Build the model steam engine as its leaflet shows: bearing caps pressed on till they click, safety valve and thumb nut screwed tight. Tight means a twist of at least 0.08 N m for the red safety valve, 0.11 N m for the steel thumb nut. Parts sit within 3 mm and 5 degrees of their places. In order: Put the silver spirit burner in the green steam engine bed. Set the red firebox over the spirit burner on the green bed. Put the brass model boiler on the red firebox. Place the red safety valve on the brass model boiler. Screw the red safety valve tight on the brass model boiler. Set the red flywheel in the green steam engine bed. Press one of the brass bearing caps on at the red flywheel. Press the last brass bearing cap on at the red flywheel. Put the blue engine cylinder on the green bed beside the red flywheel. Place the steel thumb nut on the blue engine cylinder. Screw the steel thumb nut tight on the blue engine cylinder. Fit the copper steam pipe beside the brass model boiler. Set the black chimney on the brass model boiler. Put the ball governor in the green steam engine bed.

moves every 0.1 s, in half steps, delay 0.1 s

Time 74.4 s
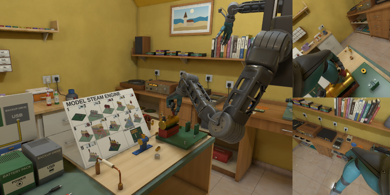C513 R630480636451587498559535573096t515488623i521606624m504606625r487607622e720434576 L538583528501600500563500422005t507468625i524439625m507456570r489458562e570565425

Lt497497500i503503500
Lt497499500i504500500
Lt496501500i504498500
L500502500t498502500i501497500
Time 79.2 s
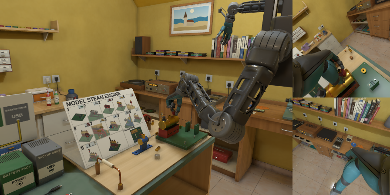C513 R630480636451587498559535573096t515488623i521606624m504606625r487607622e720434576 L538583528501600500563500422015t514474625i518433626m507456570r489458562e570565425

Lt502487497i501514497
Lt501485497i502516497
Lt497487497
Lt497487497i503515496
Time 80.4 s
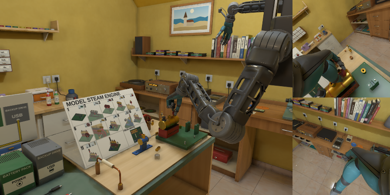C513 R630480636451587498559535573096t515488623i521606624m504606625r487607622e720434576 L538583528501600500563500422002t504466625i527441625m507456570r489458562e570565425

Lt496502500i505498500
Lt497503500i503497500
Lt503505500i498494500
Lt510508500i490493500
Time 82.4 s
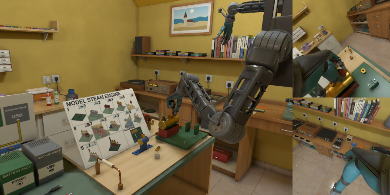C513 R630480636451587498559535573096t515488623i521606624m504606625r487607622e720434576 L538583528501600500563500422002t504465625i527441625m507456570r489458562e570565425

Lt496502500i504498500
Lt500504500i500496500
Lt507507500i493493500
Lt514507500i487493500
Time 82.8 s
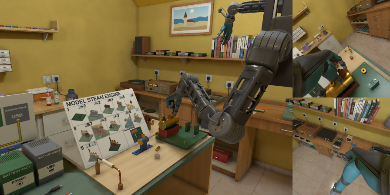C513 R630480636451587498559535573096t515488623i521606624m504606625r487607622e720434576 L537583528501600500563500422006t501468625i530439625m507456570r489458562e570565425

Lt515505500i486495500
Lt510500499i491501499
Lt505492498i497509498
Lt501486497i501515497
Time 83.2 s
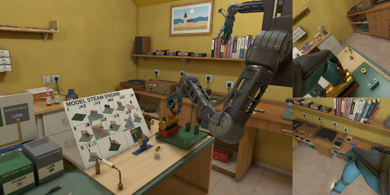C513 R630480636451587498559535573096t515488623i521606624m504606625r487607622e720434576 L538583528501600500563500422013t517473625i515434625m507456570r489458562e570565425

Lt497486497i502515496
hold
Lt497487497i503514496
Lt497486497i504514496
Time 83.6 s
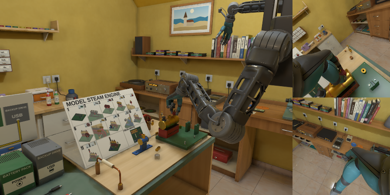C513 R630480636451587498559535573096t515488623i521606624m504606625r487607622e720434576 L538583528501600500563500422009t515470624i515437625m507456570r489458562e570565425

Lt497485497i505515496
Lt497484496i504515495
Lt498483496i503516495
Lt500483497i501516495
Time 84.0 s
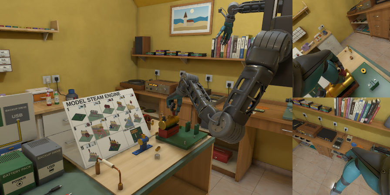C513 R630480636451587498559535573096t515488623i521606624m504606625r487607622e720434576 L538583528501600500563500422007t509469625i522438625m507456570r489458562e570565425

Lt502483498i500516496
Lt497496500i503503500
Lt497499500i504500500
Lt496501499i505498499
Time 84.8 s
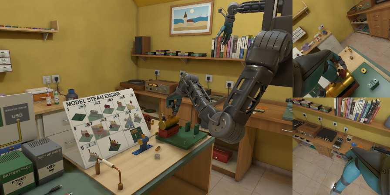C513 R630480636451587498559535573096t515488623i521606624m504606625r487607622e720434576 L538583528501600500563500422008t503469625i528437625m507456570r489458562e570565425

Lt512502500i489498500
Lt507495499i495505499
Lt503487497i500513497
Lt501484496i502516496
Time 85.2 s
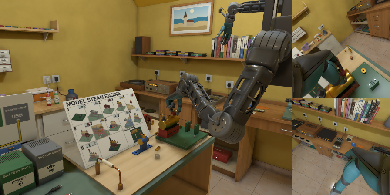C513 R630480636451587498559535573096t515488623i521606624m504606625r487607622e720434576 L538583528501600500563500422012t517472624i516434625m507456570r489458562e570565425

Lt497486497i502515496
hold
Lt496486497i503515496
Lt496485496i504515495
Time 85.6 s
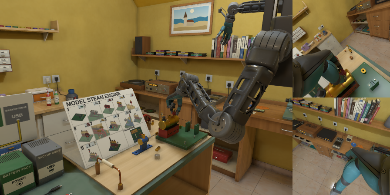C513 R630480636451587498559535573096t515488623i521606624m504606625r487607622e720434576 L538583528501600500563500422009t515470625i516436625m507456570r489458562e570565425

Lt497484496i505516495
Lt497483496i504516495
Lt499483497i503516496
Lt500482497i500516495
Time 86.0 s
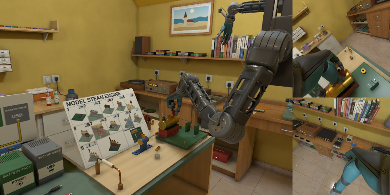C513 R630480636451587498559535573096t515488623i521606624m504606625r487607622e720434576 L538583528501600500563500422007t509469625i523438625m507456570r489458562e570565425

hold
Lt496498500i503502500
Lt495501500i505499500
Lt496502500i504498500
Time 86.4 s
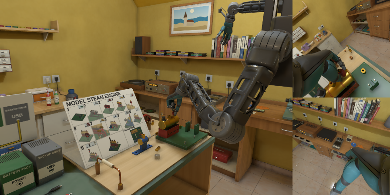C513 R630480636451587498559535573096t515488623i521606624m504606625r487607622e720434576 L538583528501600500563500422003t503466625i528441626m507456570r489458562e570565425

Lt501504500i499495500
Lt509507500i492493500
Lt515507500i486493500
Lt514505500i486496500
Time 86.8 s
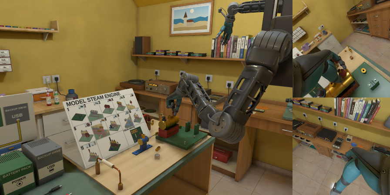C513 R630480636451587498559535573096t515488623i521606624m504606625r487607622e720434576 L537583528501600500563500422010t506471625i526435625m507456570r489458562e570565425

Lt509498499i492502499
Lt503490498i498510498
Lt501485497i502516497
Lt497486497i502515496
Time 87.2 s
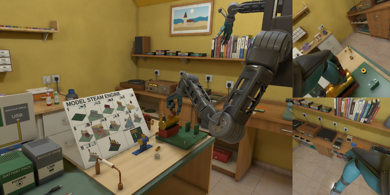C513 R630480636451587498559535573096t515488623i521606624m504606625r487607622e720434576 L538583528501600500563500422010t517470624i515435625m507456570r489458562e570565425

hold
Lt497487496i503515495
Lt497486496i504515495
Lt497485496i505515495
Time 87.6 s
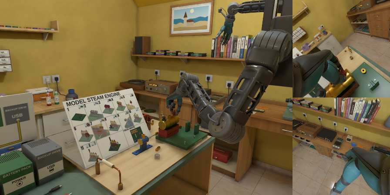C513 R630480636451587498559535573096t515488623i521606624m504606625r487607622e720434576 L538583528501600500563500422009t514470625i516437625m507456570r489458562e570565425

Lt497484496i504515495
Lt498483497i503516496
Lt500483497
Lt502483498i500516496
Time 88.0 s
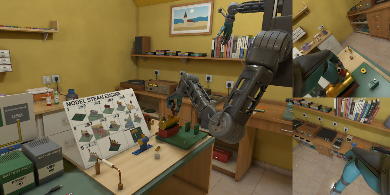C513 R630480636451587498559535573096t515488623i521606624m504606625r487607622e720434576 L538583528501600500563500422005t506468625i524439626m507456570r489458562e570565425

Lt497497500i503503499
Lt496499500i505500499
Lt496501499i504498499
L500502500t499503500i501496500
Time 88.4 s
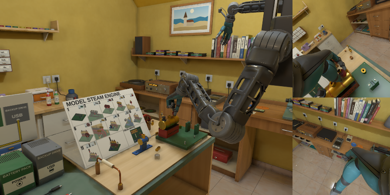C513 R630480636451587498559535573096t515488623i521606624m504606625r487607622e720434576 L538583528501600500563500422003t501466625i530441625m507456570r489458562e570565425

Lt506506500i495493500
Lt513508500i488493500
Lt516506500i486495500
Lt512501500i490500500
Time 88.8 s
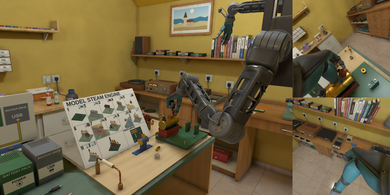C513 R630480636451587498559535573096t515488623i521606624m504606625r487607622e720434576 L538584528501600500563500422013t509472625i523434625m507456570r489458562e570565425

Lt506493499i496507499
Lt501486497i500514497
Lt500485496i502516496
Lt497487497
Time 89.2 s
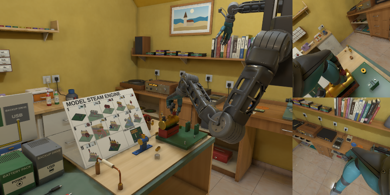C513 R630480636451587498559535573096t515488623i521606624m504606625r487607622e720434576 L538584528501600500563500422009t517470624i515436625m507456570r489458562e570566425

Lt497487497i503515496
Lt496486497i503515496
Lt496485496i504515495
Lt496484496i504515495
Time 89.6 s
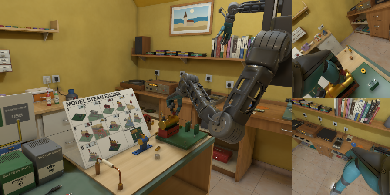C513 R630480636451587498559535573096t515488623i521606624m504606625r487607622e720434576 L538584528501600500563500422009t514470625i518437626m507456570r489458562e570566425

Lt497483496i504516495
Lt498482497
Li500516495
Lt503483497
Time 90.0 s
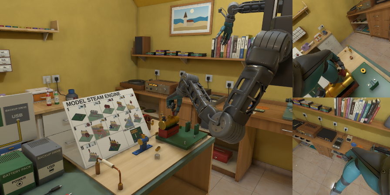C513 R630480636451587498559535573096t515488623i521606624m504606625r487607622e720434576 L538584528501600500563500422004t505467625i526440625m507456570r489458562e570566425

Lt497498500i504502500
Lt495501500i505499500
Lt497503500i504498500
Lt503505500i498495500
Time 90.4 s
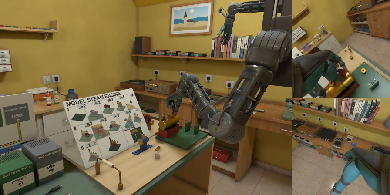C513 R630480636451587498559535573096t515488623i521606624m504606625r487607622e720434576 L537584528501600500563500423004t500467625i531440625m507456570r489458562e570565425

Lt510508500i490493500
Lt515507500i485493500
L500500500t513503500i488497500
Lt508496499i494504499
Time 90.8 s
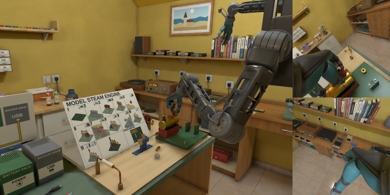C513 R630480636451587498559535573096t515488623i521606624m504606625r487607622e720434576 L538584528501600500563500422015t514474625i517433625m507456570r489458562e570565425

Lt503489498i499511498
Lt501485496i502516496
Lt497486496
Lt497487497
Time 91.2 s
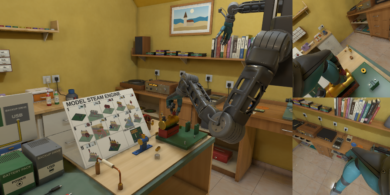C513 R630480636451587498559535573096t515488623i521606624m504606625r487607622e720434576 L537584528501600500563500422009t516470624i516436625m507456570r489458562e570565425

Lt497486497i503514496
Lt497486497i504515496
Lt497485496i504515495
Lt498483496i504516495
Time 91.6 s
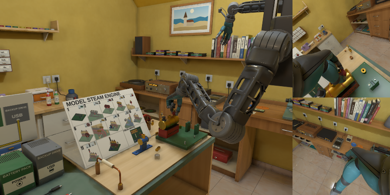C513 R630480636451587498559535573096t515488623i521606624m504606625r487607622e720434576 L538584528501600500563500422009t512470625i520437626m507456570r489458562e570565425

Lt499483496
Lt500482497i501516495
Li499516495
Lt496497500i503503500
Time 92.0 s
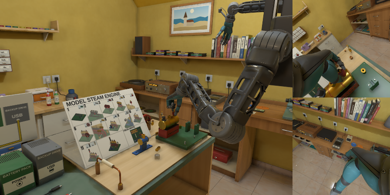C513 R630480636451587498559535573096t515488623i521606624m504606625r487607622e720434576 L538584528501600500563500422002t504466625i527441625m507456570r489458562e570566425

Lt496500500i504499500
Lt496502500i503497500
Lt500504500i500495500
Lt507507500i493493500
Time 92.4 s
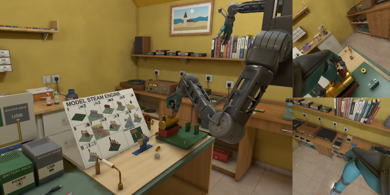C513 R630480636451587498559535573096t515488623i521606624m504606625r487607622e720434576 L537584528501600500563500422005t500467625i531439625m507456570r489458562e570565425

Lt514508500i487493500
Lt515506500i486495500
Lt510500499i491501499
Lt505491498i497509498
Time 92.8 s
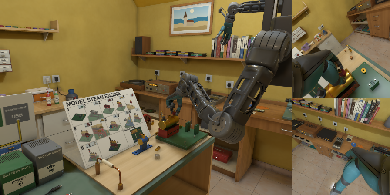C513 R630480636451587498559535573096t515488623i521606624m504606625r487607622e720434576 L537584528501600500563500422015t516474625i516433625m507456570r489458562e570565425

Lt501485497i501515497
Lt497486497i502516497
Lt497487497
Lt497487497i503514496
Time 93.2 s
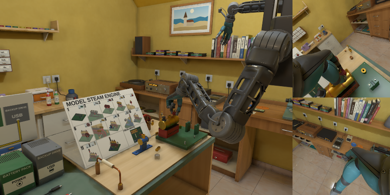C513 R630480636451587498559535573096t515488623i521606624m504606625r487607622e720434576 L538583528501600500563500422009t515470624i515437625m507456570r489458562e570565425

Lt497486496i504514495
Lt497485496i505515495
Lt498484496i505515495
Lt499483497
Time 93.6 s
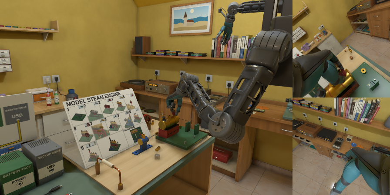C513 R630480636451587498559535573096t515488623i521606624m504606625r487607622e720434576 L538584528501600500563500422008t510469624i521438625m507456570r489458562e570565425

Lt500483498i501516496
Lt502483498
Lt497496500i504504500
Lt496499499i504501499
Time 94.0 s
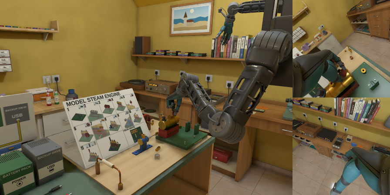C513 R630480636451587498559535573096t515488623i521606624m504606625r487607622e720434576 L538583528501600500563500422003t504466625i527441626m507456570r489458562e570565425

Lt495501499i505499499
Lt498502500i502497500
Lt504506500i496494500
Lt512507500i489492500
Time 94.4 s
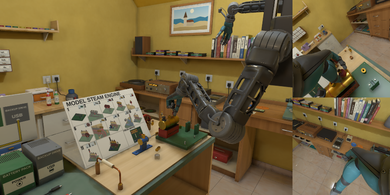C513 R630480636451587498559535573096t515488623i521606624m504606625r487607622e720434576 L538584528501600500563500422006t501468625i530438625m507456570r489458562e570565425

Lt516506500i485494500
Lt513502500i489498500
Lt507495499i495506499
Lt502488498i500513498
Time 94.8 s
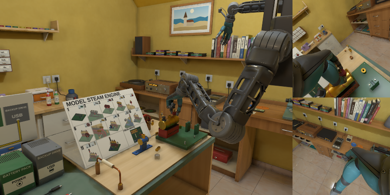C513 R630480636451587498559535573096t515488623i521606624m504606625r487607622e720434576 L538584528501600500563500422013t517473625i516434625m507456570r489458562e570565425

Lt501485497i502516497
Lt497486497i502515496
hold
Lt496486496i503515495
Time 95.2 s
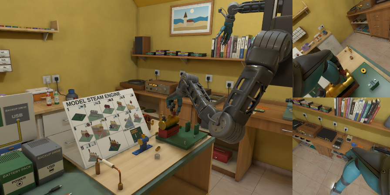C513 R630480636451587498559535573096t515488623i521606624m504606625r487607622e720434576 L538584528501600500563500422010t516471625i516436626m507456570r489458562e570565425

Lt496485496i504515495
Lt496484496i505515495
Lt497483496i504516495
Lt499482497i503516495
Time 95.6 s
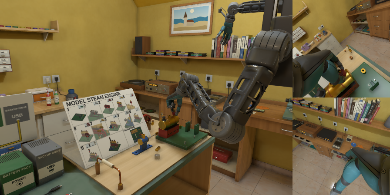C513 R630480636451587498559535573096t515488623i521606624m504606625r487607622e720434576 L538584528501600500563500422007t509469625i522438626m507456570r489458562e570566425

hold
Lt502483497i498515495
Lt496498500i502502500
Lt495501500i504499500
